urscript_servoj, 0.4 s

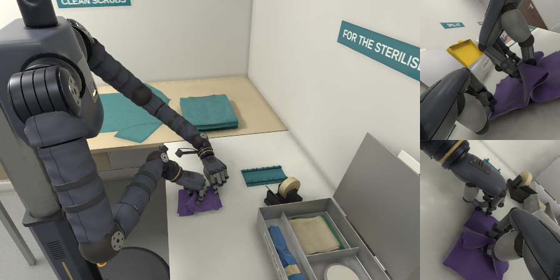R joints 5 24 -58 110 -22 -76 72, 387 -77 876, 7 -1 -100, 99 -12 7, 1, tips 15 35 126, 21 50 126, 4 51 126, -13 47 122, -28 49 109. L joints 35 18 -73 60 -41 36 70, 468 -64 863, 7 -55 -84, -10 83 -55, 0, tips 21 -44 80, 17 -48 124, 6 -44 74, -10 -40 66, -22 -39 60. Torso joints 880. Base. Camera 236 -794 1611, 23 80 -56, 96 -28 -1
servoj([0.0930, 0.4233, -1.0174, 1.9126, -0.3760, -1.3260, 1.2489]) # right
rq_move(253) # right
set_thumb([0.015, 0.035, 0.126]) # right
set_index([0.021, 0.050, 0.126]) # right
set_middle([0.004, 0.051, 0.126]) # right
set_ring([-0.013, 0.047, 0.122]) # right
set_little([-0.028, 0.049, 0.109]) # right
servoj([0.6162, 0.3186, -1.2804, 1.0418, -0.7135, 0.6212, 1.2234]) # left
rq_move(255) # left
set_thumb([0.021, -0.044, 0.080]) # left
set_index([0.017, -0.048, 0.124]) # left
set_middle([0.006, -0.044, 0.074]) # left
set_ring([-0.010, -0.040, 0.066]) # left
set_little([-0.022, -0.039, 0.060]) # left
set_torso([0.880])
set_base([0.000, 0.000, 0.0000])

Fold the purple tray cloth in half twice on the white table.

servoj([0.1017, 0.4214, -1.0115, 1.9100, -0.3654, -1.3268, 1.2407]) # right
rq_move(173) # right
set_thumb([0.015, 0.024, 0.124]) # right
set_index([0.021, 0.071, 0.126]) # right
set_middle([0.004, 0.070, 0.126]) # right
set_ring([-0.013, 0.067, 0.122]) # right
set_little([-0.028, 0.070, 0.110]) # right
servoj([0.6156, 0.3180, -1.2799, 1.0403, -0.7135, 0.6219, 1.2222]) # left
set_index([0.017, -0.048, 0.125]) # left
set_base([0.000, 0.000, -0.0001])
